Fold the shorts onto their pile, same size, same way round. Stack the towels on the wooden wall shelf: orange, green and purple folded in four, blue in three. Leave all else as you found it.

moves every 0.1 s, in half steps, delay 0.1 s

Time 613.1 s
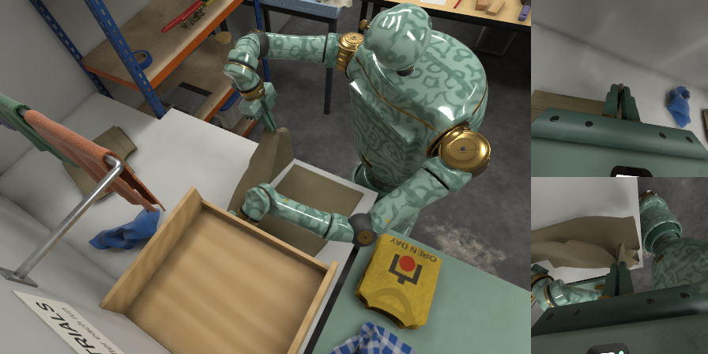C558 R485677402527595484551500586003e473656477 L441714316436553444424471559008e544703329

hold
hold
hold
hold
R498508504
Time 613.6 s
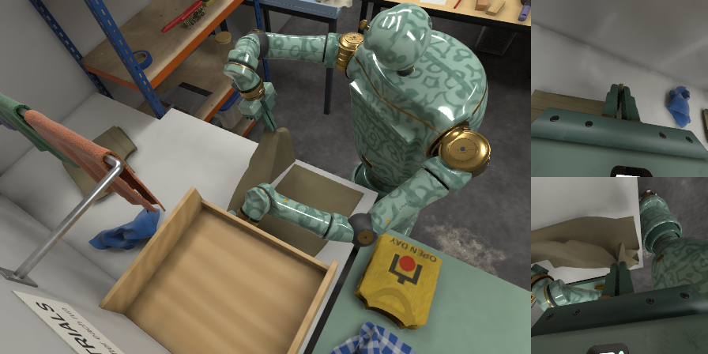C558 R485677402527595484551500586003e473656477 L441714316436553444424471559008e544703329

R496522508501500502500 L500500500501500502500
R492536513 L498502501
R492546513502498503500 L498502501503500501500
R492552513 L501502502
R499552510503500505500 L503504501504502502500
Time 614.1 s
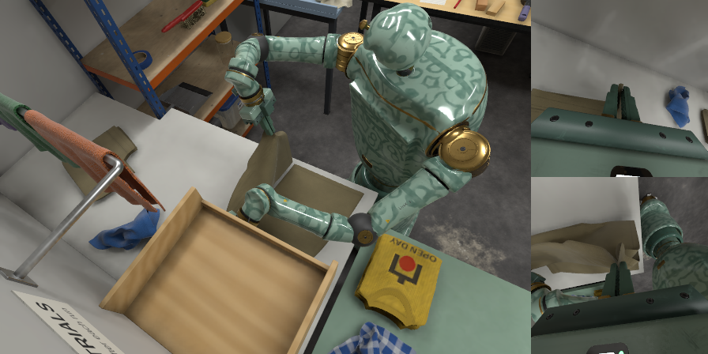C558 R483686404525596485551500586003e473661479 L441714316436554445425470558008e544703329

R518538498504500507500e498526494 L508506497507502503500
R537520487506500508500 L512504492508502504500
R546506479504500507500 L515502490508500504500
R549502477503500505500 L519502489508500504500
R549502477503500505500 L519502492507500503500
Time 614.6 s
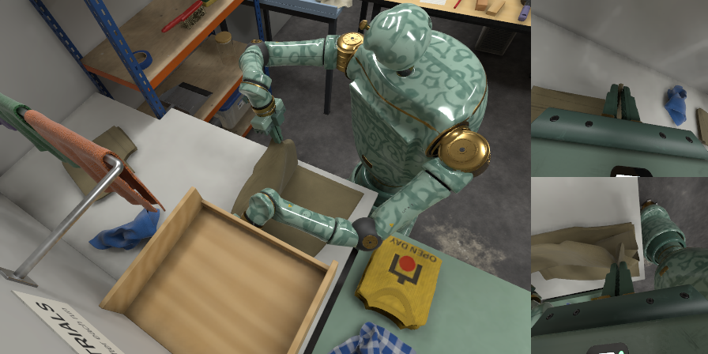C558 R491693401520597489551500586003e472665475 L444716314434555450426464557008e548706326

R551504475503500505500 L518502491507502503500
R548510475503500505500 L515504490509502503500e518506481
R547514476503500505500 L515506490511502505500e518506481
R545520477503500505500 L514506493509500503500e518508483
R543524478504500507500 L514508493509500503500e517510486
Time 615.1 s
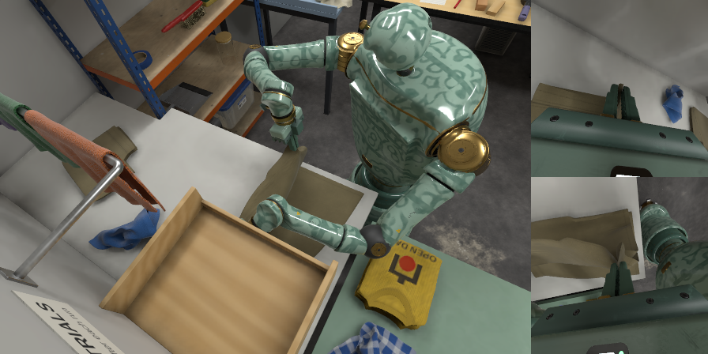C558 R502696395515598492551500586003e472663467 L447717312431557455428458555008e552708322

R542528479504500507500 L513508494509502503500e518510488
R540528478502500506500 L513508494509502503500
R540530478502500506500 L514508493509502503500
R540530478504498507500 L514510493509502503500
R540528478504500507500 L515510490509500503500
